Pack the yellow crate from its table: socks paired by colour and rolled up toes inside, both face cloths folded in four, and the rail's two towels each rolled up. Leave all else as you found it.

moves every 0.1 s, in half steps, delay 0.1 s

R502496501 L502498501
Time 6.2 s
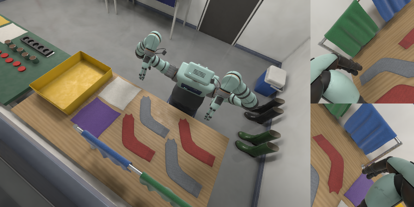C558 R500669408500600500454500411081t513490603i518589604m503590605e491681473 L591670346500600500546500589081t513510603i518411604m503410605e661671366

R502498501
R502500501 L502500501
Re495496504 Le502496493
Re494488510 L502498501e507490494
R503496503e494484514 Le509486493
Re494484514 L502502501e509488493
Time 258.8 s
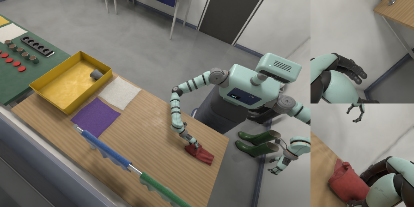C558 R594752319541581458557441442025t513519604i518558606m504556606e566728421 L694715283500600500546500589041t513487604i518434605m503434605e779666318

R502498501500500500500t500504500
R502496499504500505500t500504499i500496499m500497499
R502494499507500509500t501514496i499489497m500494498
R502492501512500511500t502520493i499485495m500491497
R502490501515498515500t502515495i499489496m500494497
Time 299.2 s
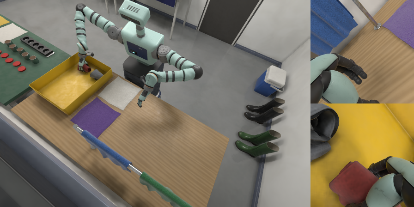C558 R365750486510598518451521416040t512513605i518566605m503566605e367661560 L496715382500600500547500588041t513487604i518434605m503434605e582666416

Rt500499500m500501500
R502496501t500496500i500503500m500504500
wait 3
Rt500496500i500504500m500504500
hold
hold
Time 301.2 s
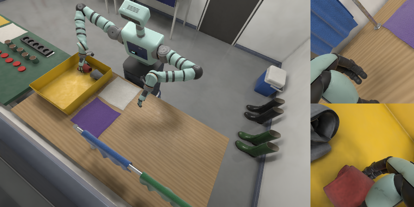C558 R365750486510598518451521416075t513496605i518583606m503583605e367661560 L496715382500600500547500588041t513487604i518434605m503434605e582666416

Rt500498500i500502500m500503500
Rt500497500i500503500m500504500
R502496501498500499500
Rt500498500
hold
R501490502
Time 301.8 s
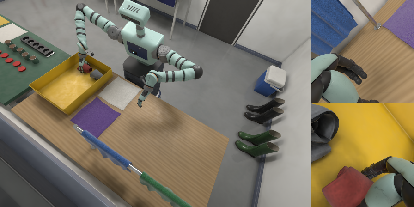C558 R366750486511598517451520415081t513492604i518585606m503587605e367661560 L496715382500600500547500588041t513487604i518434605m503434605e582666416

R500480500
R500468500499500502500
R499458498
R499452498498500501500
R499452496498500501500
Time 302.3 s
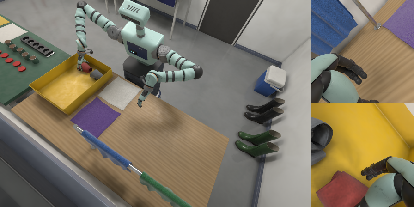C558 R365741485510598516451519415081t513492604i518585606m503587605e371657563 L496715382500600500547500588041t513487604i518434605m503434605e582666416

R499450496496500501500
R499450496496500501500
R502448493495500504500e512492513
R506446490493500504500e510496512
R513446486493500504500
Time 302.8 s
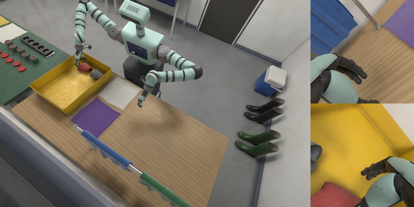C558 R365728483508599512450514414081t513492604i518585606m503587605e375653567 L496715382500600500547500588041t513487604i518434605m503434605e582666416

R516446483493500504500
R514454484495500504500
R511466488497500503500
R507480494496500501500
hold
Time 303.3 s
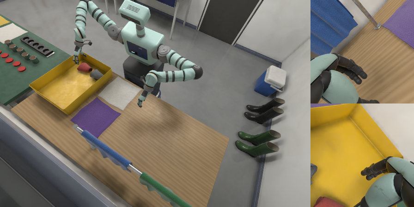C558 R368718479505600507450509414081t513492604i518585606m503587605e376651568 L496715382500600500547500588041t513487604i518434605m503434605e582666416

hold
R512496484m500499500 L492498515i500501500m500501500
R524494466t500503501i500499500 L481500528t500499500
R533494453t500513503i500493502m500496500 L471504537500502500500t500496500i500502500
R541494445t500503501i500498500 L467506545t500499500m500501500
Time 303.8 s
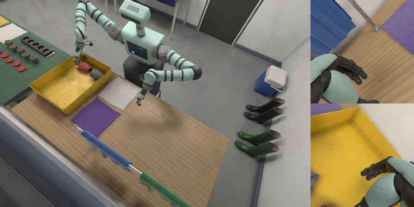C558 R373717472505600507450509414075t513496605i518581607m503585605e370656562 L493716387500600500547501588039t513486604i518435605m503435605e579666414

R548494441499500502500t500502500i500501499m500496500 L464508548t500497500i500502500
R552496442t500501499i500500499m500495500 L464510550500502500500t500500501m500502500
R555496445t500506499i500496498 L466510547t500497500i500502500m500501500
R558496448t500508499i500497498m500493500 L467512547t500501500i500501500m500501500
R562496454498502501500t500507499m500495500 L471514544500502500500
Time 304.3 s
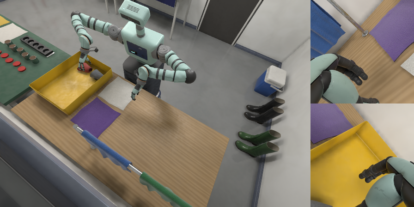C558 R387716457504600507449508414060t513504605i518574606m503578605e359671539 L482719400500600499548501588034t513483604i518437605m503436605e568668407

R567498458t500502500i500495499m500493500 L472514541t500501500m500502500
R575502462498500501500t500504500i500496500 L475514538502502499500
R581508465497498503500t500504500i500495500m500495500 L476516534t500499500i500501500
R588514465495500504500i500496500m500495500 L478516531500502500500t500496500i500502500
R590522466494500502500t500504500i500495500m500495500 L481518530t500498500m500501500
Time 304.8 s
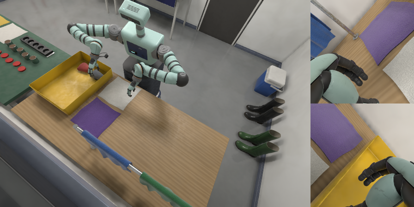C558 R405718447502600505449505414048t513509605i518570605m503571605e358676517 L475724409500600500549500587034t513484604i518438605m503438605e558670403

R587528471494500502500t500504500i500495500m500495500 L485518527501502502500t500496500i500502500
R577532478494500502500t500504500i500495500m500495500 L488518522t500499500i500501500
R557532488t500504500i500495500m500495500 L489518520500502500500t500497500i500502500
R534532497496500501500t500504500i500496500m500495500 L491520519t500501500i500499500
R518530503t500502500i500499500m500499500 L492522517i500499500
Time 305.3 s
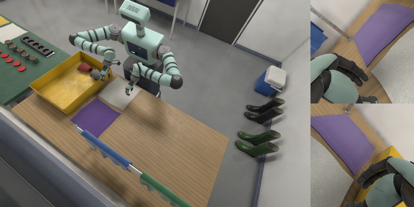C558 R424727440500600501449501414035t513515605i518562605m503563605e367680491 L471730414500600500551500586028t513480604i518440605m503439605e549674400

R510530507t500507499i500495499m500497499 L494522514
R508532508t500502500i500499500m500499500 L496526514
R507534509t500504499i500497499m500498499 L495528512
R507534509t500499500i500501500m500501500 L494530510
R507534509 L498532509
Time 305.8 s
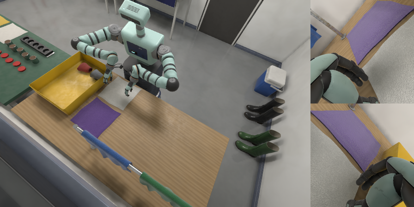C558 R427738442500600500448500414027t513520604i517559605m503560605e369688488 L469739418500600500551500586031t513482604i518439605m503439605e544681399

R506534507m500501501 L498530509
R504530507 L500526506
R504524505 L499520504
R504516505 L501514504
R501508504 L501506502
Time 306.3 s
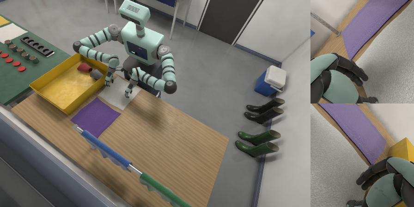C558 R428746443500600500449500414029t513519604i518560605m503561606e370695488 L469746419500600500551500586031t513482604i518439605m503439605e542687399

hold
L501498502
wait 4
L499496502
hold
hold
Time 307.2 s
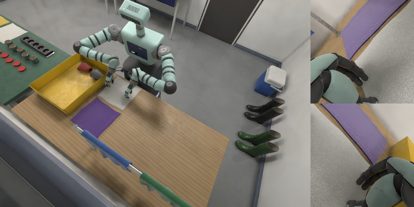C558 R428746443500600500449500414029t513519604i518560605m503561606e370695488 L469746419500600500551500586031t513482604i518439605m503439605e542687399

hold
R502506501 L501508502
R502516501 L501518502
R501522502500498500500 L501522502
R501522502 L500522500
R501520502 L500522500
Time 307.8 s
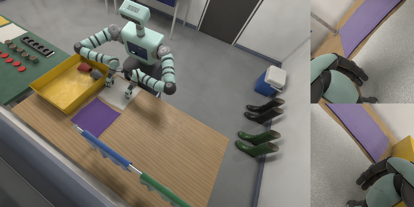C558 R428751443500600500449500414029t513519604i518560605m503561606e370699489 L469751419500600500551500586031t513482604i518439605m503439605e542691399

R502518501 L501518502
R502510501 L502510501
hold
L501498502
hold
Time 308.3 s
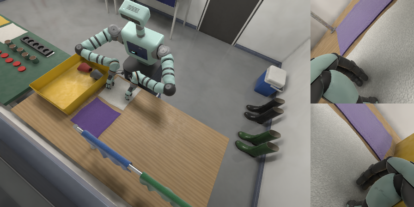C558 R428754443500600500449500414029t513519604i518560605m503561606e371701490 L469754418500600500551500586031t513482604i518439605m503439605e542694399

Rm500499499
R501500502 L501500502
hold
R501500502m501500500 L501500502m500501501
Rt500502500i500498500m500498500 Lt500498500i500502500m500502501
R501500502t500504500m500499500 L501502502t500495499m500501500
R501502502t501513497i500493498m500497499 Lt501486497i500508499m500504499
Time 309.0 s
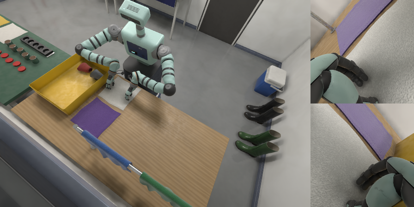C558 R428754443500600500449500414029t513519604i518560605m504560605e371702490 L469754418500600500551500586030t513482604i518439605m503439605e542694399

Rt501520494i500488497m500494498 Lt502479494i499513497m500506498
Rt501516496m500494499
Rt500507498i500495499 Lt500492498i500506498m500504499
R502500501t500499501i500500501m500499501 L501500504t500501501i500501500m500501500
Rt499496502i500501501 Lt499504502i500500501m500500501
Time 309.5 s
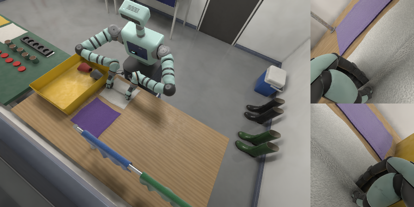C558 R428755443500600500449500414005t514534601i518550603m503554603e371702490 L468755418500600500551500586005t514465601i517449603m503446603e542694399

Rt499495502i500502501m500500501 L502502501t499505502i500499501
R501502502 Lt499505502i500499501
Rt500496501i500502501 Lt500504502i500498501m500499501
Rt500496501m500500501 Lt500504501
Rt500496501i500503501 Lt500504501
Rt500495501m500501501 Lt500504501i500497501m500499501
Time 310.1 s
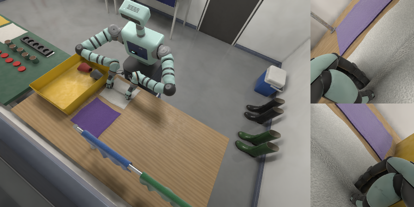C558 R428755443500600500449500414011t513529603i518551604m503554604e371702490 L469755418500600500551500586011t513471603i517449604m503446604e542694399

Rt500496502i500503502m500500501 Lt499504501i500498501m500500501
Rt500500501i500502501 Lt500501501i500499501m500499501
Rt500506499i500498500m500499500 Lt500496499i500502500m500500501
R501502502t501510497i500495498m500497499 Lt500493498i500503499m500501500
Rt501510497i500494498m500496499 L501502502t501492498i500504499m500502500
Rt501512495i500492497m500495498 Lt501487495i500508497m500504498
Rt502514494i499490497m500494499 Lt502484493i500511496m500506498
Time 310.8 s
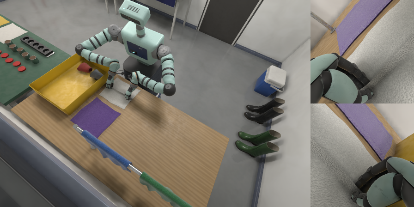C558 R428755442500600500449500414004t513534602i518549604m503551604e371702490 L468755418500600500551500586004t513466602i518451604m503449604e542694399

Rt503521490i499486494m500492497 Lt503479490i499515494m500507498
Rt503521489i499486494 L501502504t503479489m500506498
R501502504t503522489i499485494m501492497 Lt503479489i499516493m500506498
Rt503522488i499484493 Lt503478489i500517493m501506498
Rm501491497
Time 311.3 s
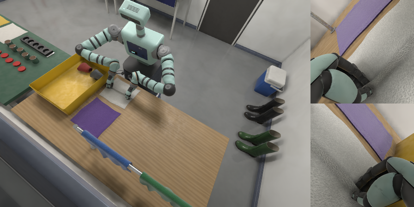C558 R428755443500600500449500414001t513535602i516548604m504550604e371702490 L468755418500600500551500586000t514464602i519452604m503451603e542694399

R501504502t504523488 Lm501507498
Lt502477488i496516493m500507497
L501504502i495516493
R501502502 Lm499507497
hold
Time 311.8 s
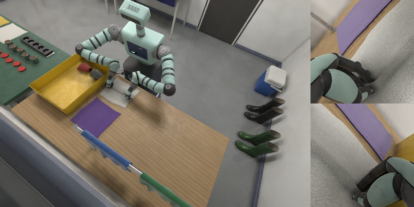C558 R428755442500600500449500414001t512535602i514548604m504549604e371702490 L468755418500600500551500586000t516464602i524454604m504452603e542694399

Lm500507497
Lt502476487i494516493
hold
Li495517492
L504504501
L504502501t504476487i499518491
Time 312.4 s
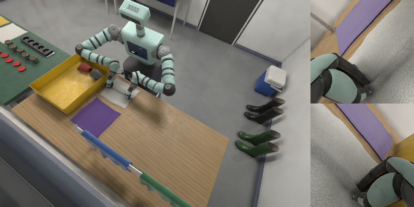C558 R428755442500600500449500414001t512535602i514548604m504549604e371702490 L468755418500600500551501586000t513464602i519453605m503453603e542694399

R499496502 L502498501i497518492
R499490504 L502492501
R501484502t504524488i502483493 L502484501
R501476502 L502478501i500519491m501507497
R501470504m500491496 L502472501t505475487
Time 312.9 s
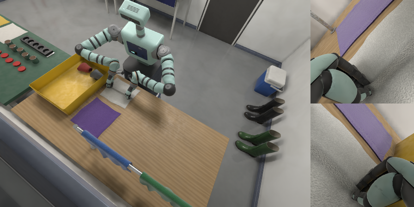C558 R428753442500600500449500414001t514535603i519548604m504549604e370700489 L468753418500600500551500586000t511464603i516453605m503453604e542692399

R501468502t501525487 L502468501
R501468502502500499500t500526486 L501466502502500499500m500508497
R502464499504500499500i493486493 L500464500503500497500
R501462498505500496500 L500462500505500496500
R501460498505500496500m500490496 L501460498505500496500
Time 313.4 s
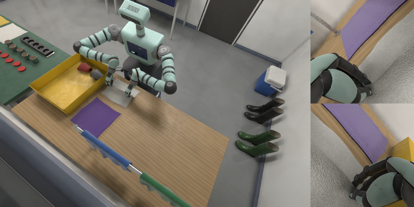C558 R428744442501600502449502414001t516534603i522546604m504549605e370692488 L469744418501600502551498586000t512464603i518453605m504453604e543685399

R501458498505500496500i495484492 L501458498505500496500
R501456498505500496500 L501456498505500496500
R503454495505500496500 L503454495505500496500t504474486
R505452495506500498500 L502452493505500496500
R504450493506500498500 L502450493505500496500
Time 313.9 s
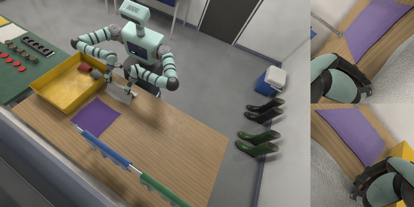C558 R429733441504600507450508414000t516534603i522546604m504548605e370682487 L469733417504600507551492586000t512464603i518453605m504453604e545675399

R502450493505502496500 L502450493505500496500m500509496
R502450493505502496500 L502452493505500496500i499520490
R502454493 L503456495
R503462495504500499500e501486498 L503462495503500497500
R501472498e501496498 L503472497
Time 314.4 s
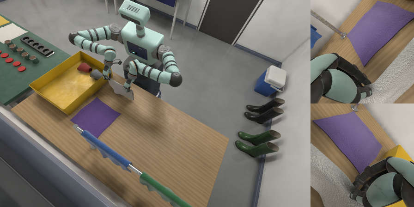C558 R429720439506599511449513415000t516534603i522546604m504548605e371673487 L470721415507599511551487585000t512464603i517453605m502453604e548667401

R502486499e501498498 L502484499
R501494502499500498500e499500502
hold
hold
hold
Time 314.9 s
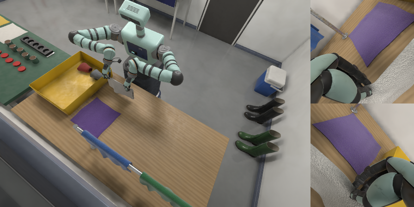C558 R429718439507599512449514415000t516534603i522546604m504548605e371672487 L470718414508599512550485585000t512464603i517453605m502453604e548666401

hold
hold
hold
hold
hold
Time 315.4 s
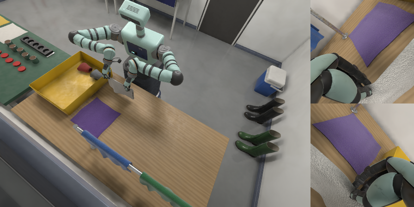C558 R429718439507599512449514415000t516534603i522546604m504548605e371672487 L470718414508599512550486585000t512464603i517453605m502453604e548666401

hold
hold
hold
hold
hold
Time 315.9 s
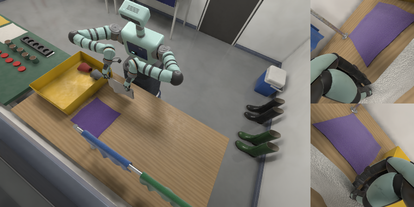C558 R429718439507599512449514415000t516534603i522546604m504548605e371672487 L470718414508599512550486585000t512464603i517453605m502453604e548666401

hold
hold
hold
hold
hold
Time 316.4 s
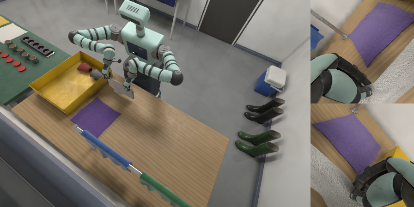C558 R429718439507599512449514415000t516534603i522546604m504548605e371672487 L470718414508599512550486585000t512464603i517453605m502453604e548666401

R513498509502500499500 L513498509502500499500
R525500516504500499500 L525500516504500499500
R535502519505498496500 L535502519505500496500
R539506522507498496500 L539506522507500496500
R535508519507500496500 L533508520507500496500
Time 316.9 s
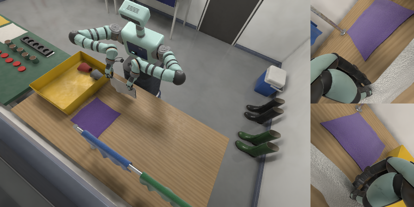C558 R436719442509598516450519415000t516534603i522546604m504548605e374670483 L477719418509598516550481585000t512464603i517453605m502453604e553665402

R525508514507500496500 L525510514507500496500
R512512507509500493500 L512512507509500495500
R502514499507500494500 L502514501509500495500
R496518495505500496500 L496518495507500494500
R494522493505500496500e496536499 L495520491505500496500
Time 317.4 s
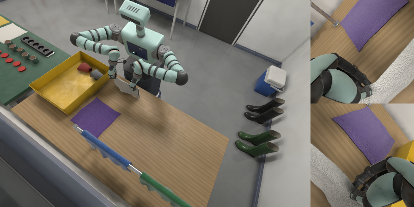C558 R439723444513597522451526417000t516534603i522546604m504548605e376671481 L480723420513597523549474583000t512464603i517453605m502453604e556667403

R493522490505500496500e492538502 L492522488503500497500
R490522486505500496500e496536501 L490524486505500496500
R489524484509500495500 L489524484509500495500
R487524483510500493500 L489522482510500493500
R485522477510500493500 L485522477510500493500
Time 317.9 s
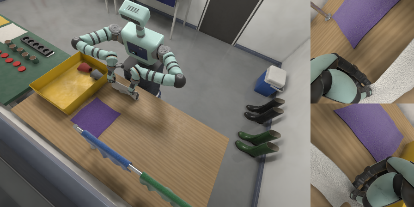C558 R437731439518594531452535419000t516534603i522546604m504548605e374682481 L477731415518594530548465580000t512464603i517453605m502454604e553673401

R482524474510500493500 L482524474510500493500
R482524474512500492500t501527486 L482524474512500492500
R482524474512500492500 L482524472513500494500
R482524472510500493500 L484524471511500495500
R482522474510500493500 L485522475510500493500
